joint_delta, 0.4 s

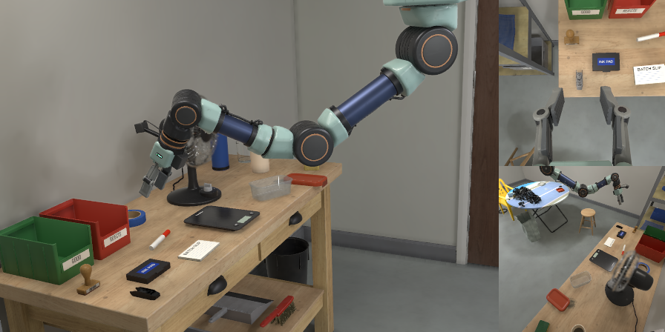R joints -38 50 68 -18 -92 32, 574 361 1122, 51 1 -86, 2 -100 0, 50. Torso joints 369. Base. Camera -328 1492 1574, 47 -84 -28, -88 -47 -6

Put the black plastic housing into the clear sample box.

R500503502500495498500 T454 B500500500
